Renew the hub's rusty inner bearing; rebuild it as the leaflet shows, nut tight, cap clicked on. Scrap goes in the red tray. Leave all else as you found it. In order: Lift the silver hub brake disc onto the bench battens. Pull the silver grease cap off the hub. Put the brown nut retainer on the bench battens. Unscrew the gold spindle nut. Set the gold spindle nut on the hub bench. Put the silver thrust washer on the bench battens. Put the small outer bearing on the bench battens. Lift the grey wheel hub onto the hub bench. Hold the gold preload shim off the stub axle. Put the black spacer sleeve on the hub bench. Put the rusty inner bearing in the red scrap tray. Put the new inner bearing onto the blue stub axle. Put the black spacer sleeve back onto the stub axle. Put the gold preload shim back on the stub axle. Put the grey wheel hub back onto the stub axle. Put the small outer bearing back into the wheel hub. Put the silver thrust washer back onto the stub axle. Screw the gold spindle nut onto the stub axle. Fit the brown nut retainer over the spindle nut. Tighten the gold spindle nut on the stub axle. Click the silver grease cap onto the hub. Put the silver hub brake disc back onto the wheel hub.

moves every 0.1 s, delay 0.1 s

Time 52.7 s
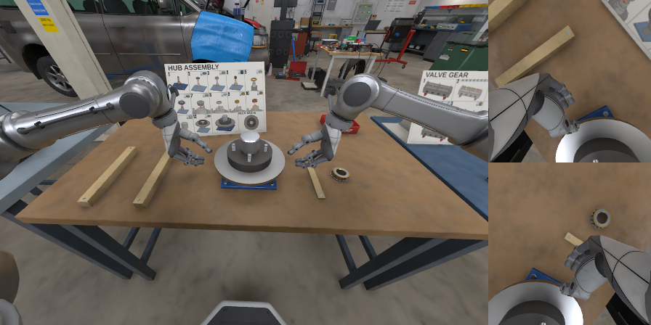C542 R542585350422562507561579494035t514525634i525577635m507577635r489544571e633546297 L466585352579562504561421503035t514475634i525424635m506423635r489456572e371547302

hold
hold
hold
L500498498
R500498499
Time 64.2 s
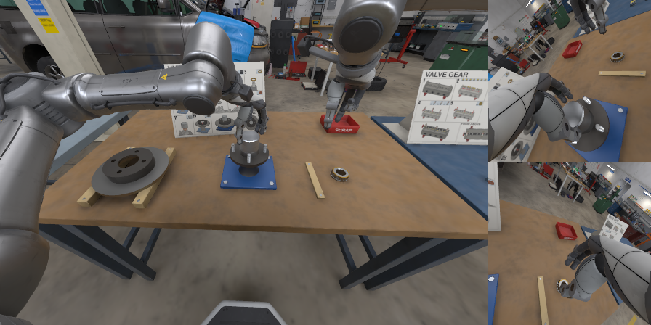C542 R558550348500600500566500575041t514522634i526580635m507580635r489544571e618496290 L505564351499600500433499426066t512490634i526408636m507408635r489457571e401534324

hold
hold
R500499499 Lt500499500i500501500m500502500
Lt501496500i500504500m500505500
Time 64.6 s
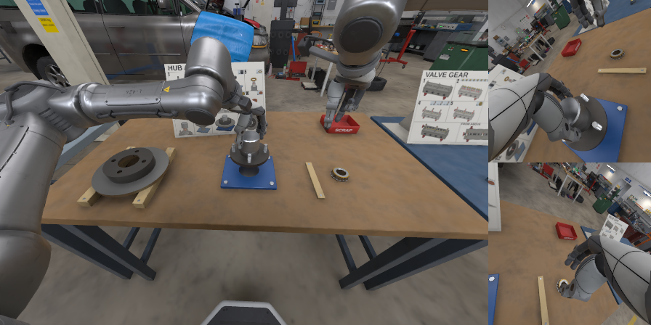C542 R558550348500600500566500575041t514522634i526580635m507580635r489544571e619496290 L505568351500600500434500425066t512490634i526408636m507408635r489457571e400536324

hold
Lt501496500i500504500m500505500
Lt500501500i500505500m500505500
Li500505500m500505500
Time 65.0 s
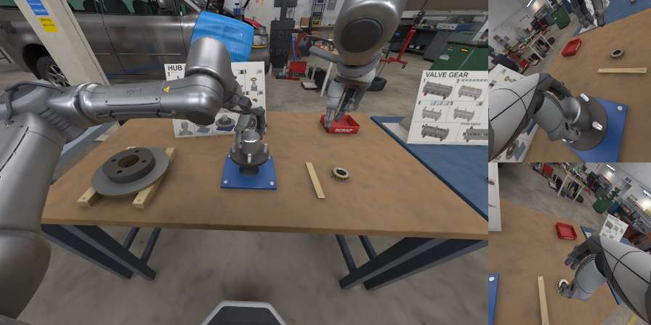C542 R558550348500600500566500575041t514522634i526580635m507580635r489544571e619496290 L505568351500600500434500425059t512488634i526412636m507414635r489457571e400536324

Li500505500m500501500
Li500506500
Lt500493499i500504499m500504499
Lt502476497i499511498m500512497r500499498
Lt503461492i498519496m499519495r500500497
Lt504457489i498522495m499521493r500500497
Lt504456488i497524494m499523493r500500497
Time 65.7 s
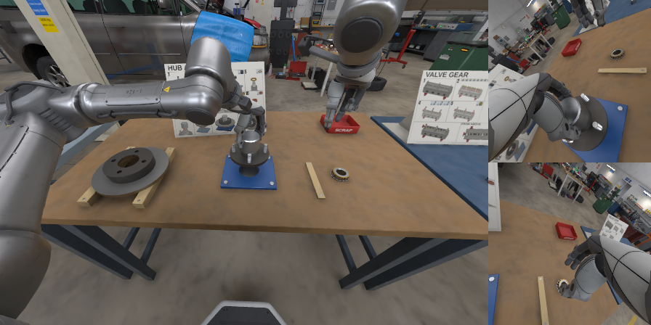C542 R558550348500600500566500575041t514522634i526580635m507580635r489544571e619496290 L505569351500600500434500425053t513486634i526418635m507417635r489456569e400536324

Lt504456488r500500497
Lt504457488r500500497
Lt504456488r500499497
Lt504456487r500499497
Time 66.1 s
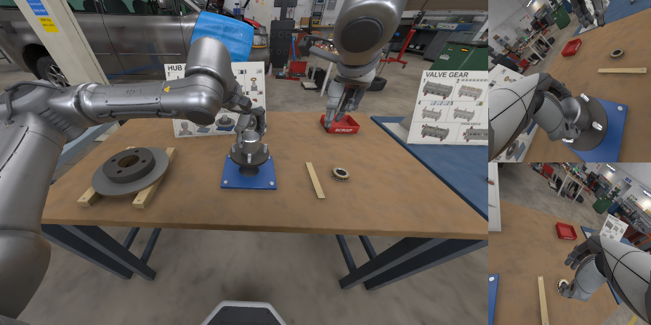C542 R558550348500600500566500575041t514522634i526580635m507580635r489544571e619496290 L505568351500600500434500425052t513486634i526418635m506417635r489457565e400536324

R498497499 L499498499t504456487r500499497
R493489499 L499490499t504456487
R484481500 L499480499t503457487r500499498e501486498
R470484500 L499472499t503457487
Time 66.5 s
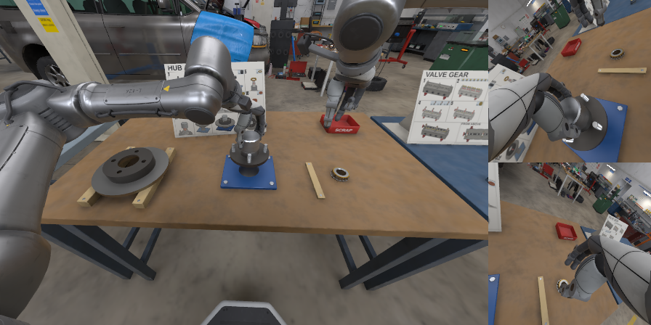C542 R557549348500600500566501575041t514522634i526580635m507580635r489544571e618495290 L505568351499600500434499425052t513486634i526418635m506417635r489455562e400535324

R458492501 L497473500t503457487r500498499
R451499502e459490526 L485473508t503456487
R451500503e455483519 L471475517t503457488
R451499501e454484516 L455483526t503457488
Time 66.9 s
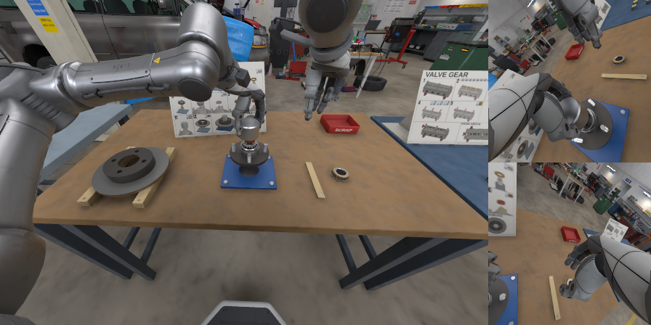C542 R542545349500600500566500575041t514522634i526580635m507580635r489544571e605491298 L502557352500600500434500425052t513486634i526418635m506417635r489453560e399528322

R451498500e455491516 L445493531t503457487
R451501501e455497518 L440501535t503456487
R453505503 L440505536t503456487
R458514502 L442513535t503457487
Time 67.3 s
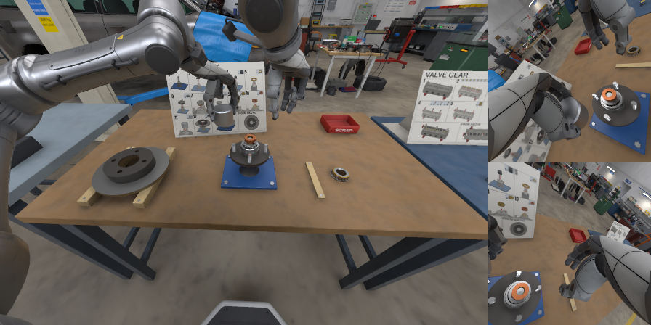C542 R521545350500600500566500575041t514522634i526580635m507580635r489544571e586486304 L482553365500600500433500425052t513486634i526418635m506417635r489453560e386529314

R464524500 L445522533t502457487
R475534500 L452535529t502457487
R487539500 L460546524t502457488
R496535499 L472557517t502457488e488528492
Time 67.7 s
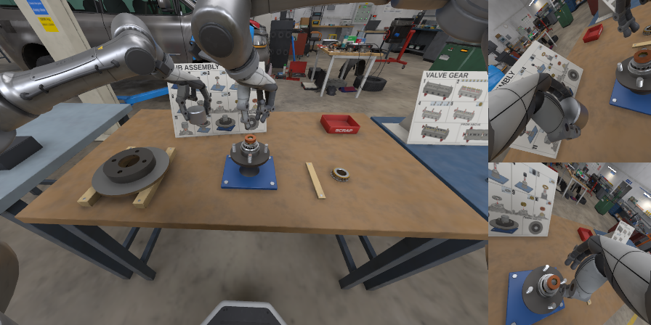C542 R506554351500600500566500575041t514522634i526580635m507580635r489544571e572490311 L458563379500600500433500425052t513486634i526418635m506417635r489453560e376536306

R500525498 L481561511t502457488e491527493
R502513498e498507504 L490555504t502456488
L497544501t502456488
L501528499t502456488
